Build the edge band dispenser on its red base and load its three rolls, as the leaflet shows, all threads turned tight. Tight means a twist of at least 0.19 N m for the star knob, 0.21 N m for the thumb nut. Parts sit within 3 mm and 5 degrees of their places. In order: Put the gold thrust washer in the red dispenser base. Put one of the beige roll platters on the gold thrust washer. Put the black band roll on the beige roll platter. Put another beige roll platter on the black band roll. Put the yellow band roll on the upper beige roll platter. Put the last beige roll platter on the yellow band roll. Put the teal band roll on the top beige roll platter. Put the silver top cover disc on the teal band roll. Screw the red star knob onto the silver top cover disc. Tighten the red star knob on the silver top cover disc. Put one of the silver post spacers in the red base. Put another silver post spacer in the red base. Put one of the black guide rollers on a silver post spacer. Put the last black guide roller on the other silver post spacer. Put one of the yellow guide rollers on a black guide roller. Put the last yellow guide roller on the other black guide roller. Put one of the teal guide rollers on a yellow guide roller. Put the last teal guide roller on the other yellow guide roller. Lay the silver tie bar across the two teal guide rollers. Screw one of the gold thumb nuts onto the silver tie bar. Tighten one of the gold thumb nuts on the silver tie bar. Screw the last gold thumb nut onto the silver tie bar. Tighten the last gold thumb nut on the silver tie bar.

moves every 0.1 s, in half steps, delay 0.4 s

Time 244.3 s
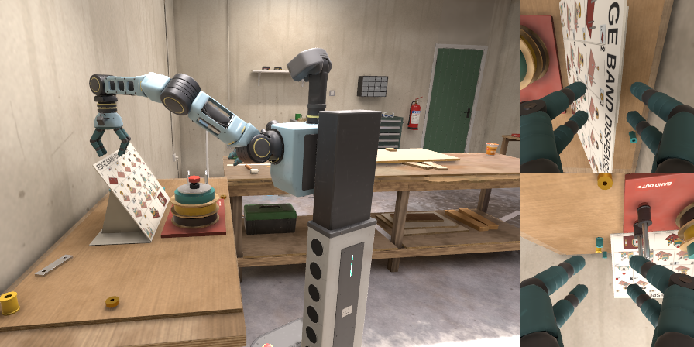C515 R471576591419558498502500400046t519469631i519531631m481531631r481469631e582567622 L372551513500600500401500484046t519531631i519469631m481469631r481531631e442505483

L483482357514452507500
L485488357515448509500
L487492355517446511500
L489496354515442513500
L489500354515440513500
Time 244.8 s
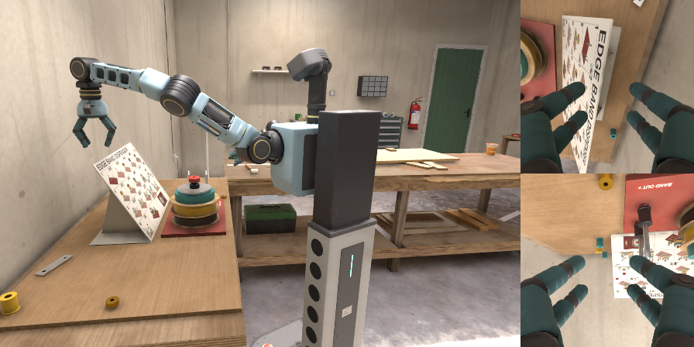C515 R471576591419559498502500400046t519469631i519531631m481531631r481469631e582567622 L368542491497600508407500463046t519531631i519469631m481469631r481531631e443508474

L491508354513438515500
L493514356511436517500
L497522356509434521500
L499528358510434523500
L501538360508434524500
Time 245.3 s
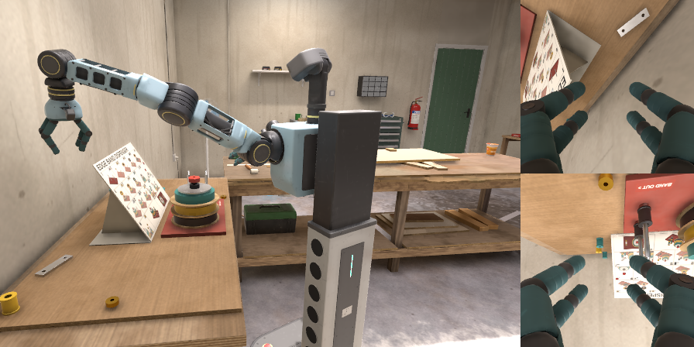C515 R471576591419559498502500400046t519469631i519531631m481531631r481469631e582567622 L364541459483597518431501428046t519531631i519469631m481469631r481531631e444514465

L501550364504434524500
L500566376501436522500
L501584388499436522500
L502604406497438522500
L503620426495442522500
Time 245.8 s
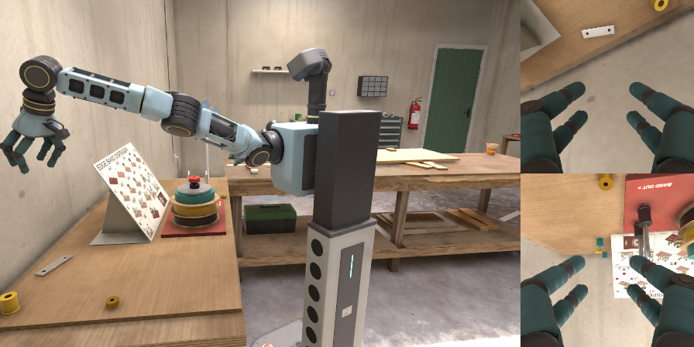C515 R471576591419559498502500400046t519469631i519531631m481531631r481469631e582567622 L362547428460591512473501404046t519531631i519469631m481469631r481531631e451520451

L504632444495446520500
L506638462495448518500e519514485
L506640476493452518500e496508498
L505638486493458516500
L504622494495468512500
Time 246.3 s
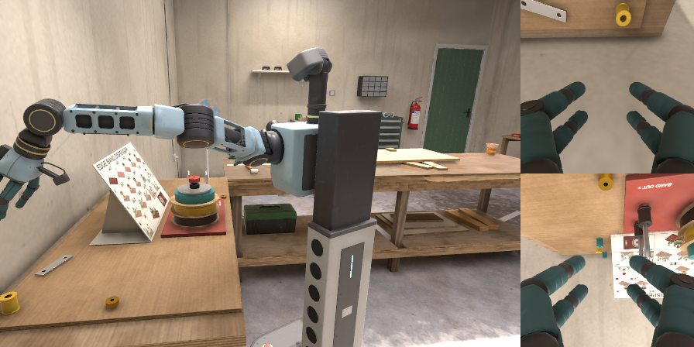C515 R471576591419559498502500400046t519469631i519531631m481531631r481469631e582567622 L361569405445583489519500402046t519531631i519469631m481469631r481531631e463525440

L504598498496480506500
L506566500
L506534502
L504510502500498500500
hold
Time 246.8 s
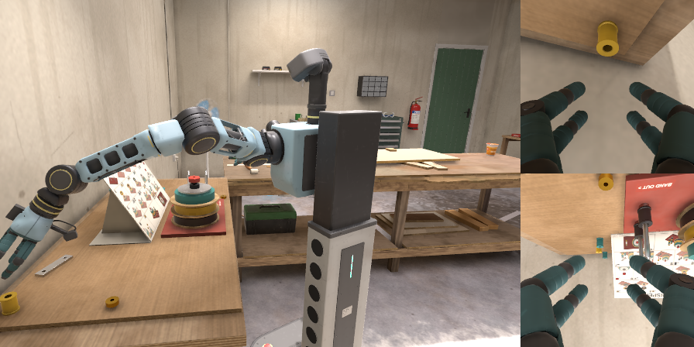C515 R471576591419559498502500400046t519469631i519531631m481531631r481469631e582567622 L360598400442575468549500413046t519531631i519469631m481469631r481531631e458527443

hold
hold
hold
L493518492
L485534487
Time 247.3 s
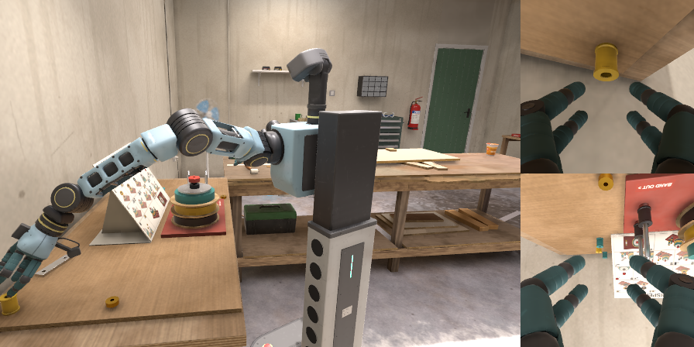C515 R471576591419559498502500400046t519469631i519531631m481531631r481469631e582567623 L361604400443575465552500414046t519531631i519469631m481469631r481531631e456527444

L483544489
L492540495
L498524500
hold
hold
